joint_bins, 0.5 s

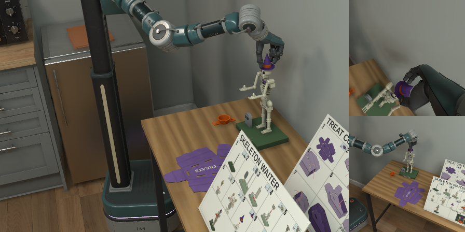R joints 53 53 -14 55 76 -89 -52, 595 -481 1124, -2 2 -100, 80 61 0, 40, tips 15 19 124, 24 74 126, 6 74 125, -10 40 63, -21 39 58. Torso joints 839. Base. Camera 355 -2112 1903, -6 86 -51, 100 2 -8

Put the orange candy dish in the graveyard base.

139 129 126 128 127 119 131 113 128 126 128 128 129 128 128 130 128 128 128 130 128 128 128 128 128 128 128
